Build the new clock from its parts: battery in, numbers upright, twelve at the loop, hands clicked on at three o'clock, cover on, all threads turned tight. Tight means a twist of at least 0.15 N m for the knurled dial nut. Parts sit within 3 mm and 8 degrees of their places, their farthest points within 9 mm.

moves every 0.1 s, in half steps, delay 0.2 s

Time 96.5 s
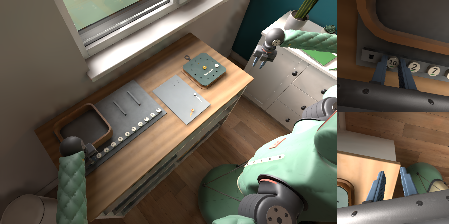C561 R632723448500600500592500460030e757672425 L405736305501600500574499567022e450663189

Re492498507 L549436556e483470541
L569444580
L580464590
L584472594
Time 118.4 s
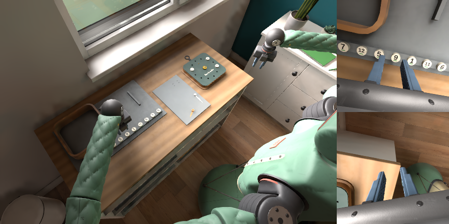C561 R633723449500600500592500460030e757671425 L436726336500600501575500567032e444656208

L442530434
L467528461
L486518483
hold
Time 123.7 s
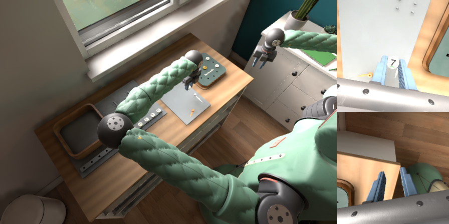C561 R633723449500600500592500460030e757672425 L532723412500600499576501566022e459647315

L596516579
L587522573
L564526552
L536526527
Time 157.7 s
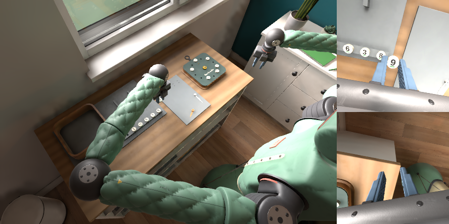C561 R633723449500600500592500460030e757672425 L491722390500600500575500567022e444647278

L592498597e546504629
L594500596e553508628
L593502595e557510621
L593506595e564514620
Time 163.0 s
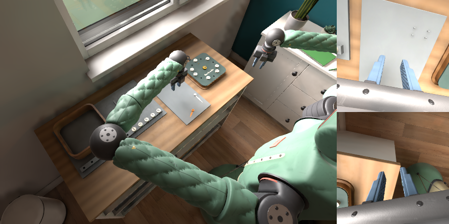C561 R633723449500600500592500460030e757671425 L504723403500600500575500566032e448648291

L417500407e474506398
L417500407e479510398
L416504406e482514395
L414506405e488512393
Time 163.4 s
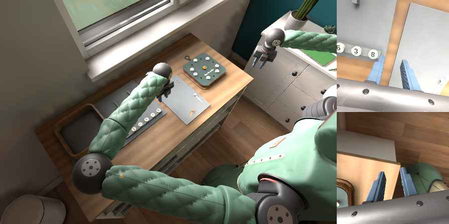C561 R633723449500600500592500460030e757671425 L486723384500600501575500566032e441649267

L417508407e492516397
L417510407500498500500e497516397
L419514408e501516406
L420522410
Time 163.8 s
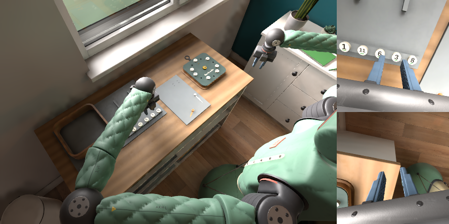C561 R633723448500600500592500460030e757672425 L468725365500600501575499566032e439651243

L429526419
L451530444
L471530467
L491518487
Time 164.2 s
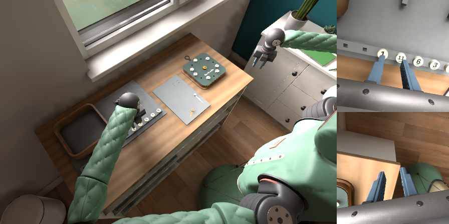C561 R633723448500600500592500460030e757672425 L454731350500600501574499567032e440655225

hold
L501498498
hold
L499500497500498500500
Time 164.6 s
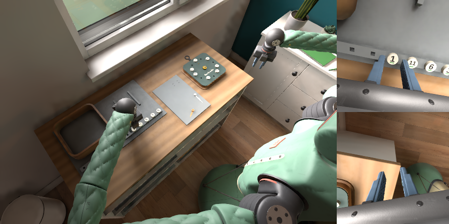C561 R633723449500600500592500460030e757672425 L453733348500600500574500567032e440657224

L499510497
L501518498
L501518498
L499510497
hold
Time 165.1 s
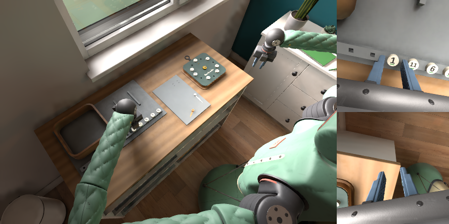C561 R633723449500600500592500460030e757672425 L453736348500600500574500567032e440658225

hold
L501496498500500500467
hold
L501498498
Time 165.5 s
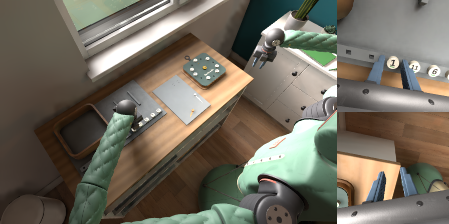C561 R633723449500600500592500460030e757672425 L452737348500600500574500567032e440658225

hold
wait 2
L501478498e499488511
L506456505e500480515
L528444535e496472542
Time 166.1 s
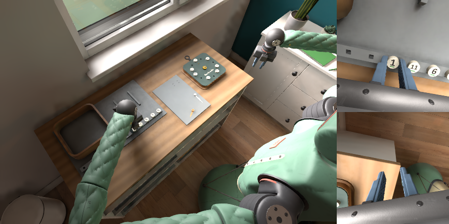C561 R633723449500600500592500460030e757672425 L452736348500600500574500567022e440657225

L553450566
L570460592
L577472600
L579482600e501486628
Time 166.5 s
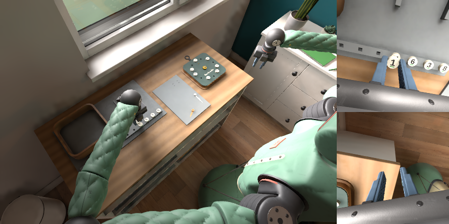C561 R633723449500600500592500460030e757671425 L462726360500600500574500567022e439652238

L577486600e507484629
L579486600e512490631
L581488601e518494629
L581490601
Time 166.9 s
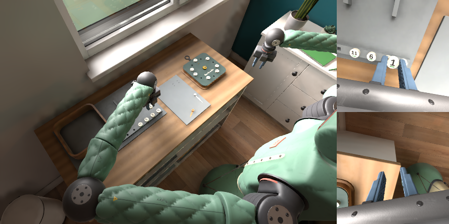C561 R633723449500600500592500460030e757671425 L478723381500600500574500567022e440649262

L578492602
L577494601
L580494603e544500630
L579494600
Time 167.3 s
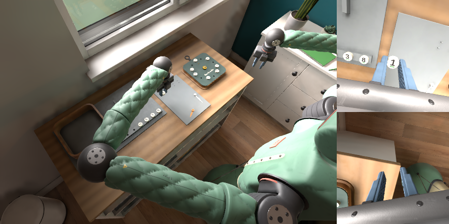C561 R633723449500600500592500460030e757672425 L495722403500600500574500567022e446648287

L578494598502502501500
L577496600
L580498603
L577500600
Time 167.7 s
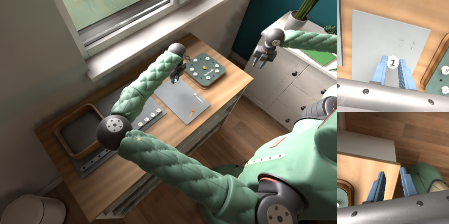C561 R633723449500600500592500460030e757672425 L511722424500600500574500567022e457648311

L577500600
L577500600
L580502603e592518611
L579506600e598518607
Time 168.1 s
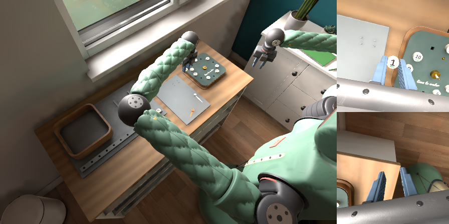C561 R633723449500600500592500460030e757672425 L528723445500600499574500567022e472650333

L579510600
L571518594
L567524588
L547528561
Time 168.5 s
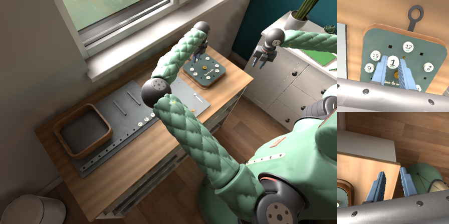C561 R633723449500600500592500460030e756671425 L544725466500600499574500567022e491654352

L527526532
L508518510
hold
hold
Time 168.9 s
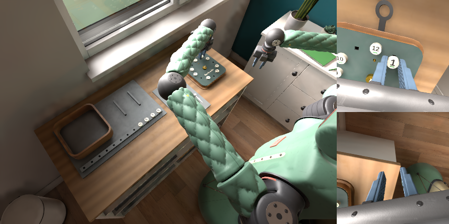C561 R633723449500600500592500460030e756671425 L551731475500600500574500567022e501658359

hold
L501498498500502500500
L501502498
L501510498
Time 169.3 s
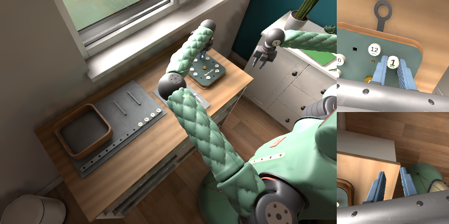C561 R633723449500600500592500460030e756671425 L551731475500600500575500566022e501658359

L501518498
L499522497
L499522497
L499518497
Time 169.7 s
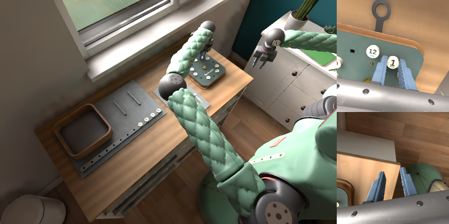C561 R633723448500600500592500460030e756671425 L551734476500600500575500566022e502660360

hold
L499504497
L499498497
L499496497
hold
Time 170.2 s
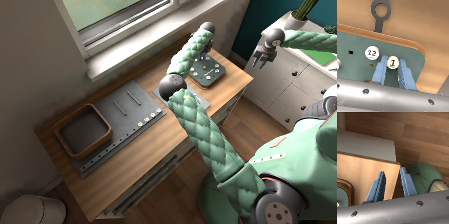C561 R633723449500600500592500460030e756671425 L551735475500600500575500566022e502661360

hold
L499496497500500500510
hold
hold
hold
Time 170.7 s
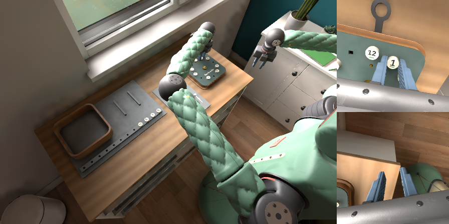C561 R633723449500600500592500460030e756671425 L551735476500600500575500566022e502661360

hold
hold
L500476496
L495454487
L471444458
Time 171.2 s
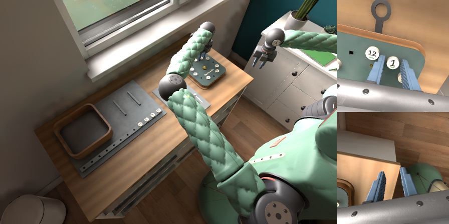C561 R633723449500600500592500460030e756671425 L551734475500600500575500566032e501660360

L447450425
L426462402
L422474392
L422484392
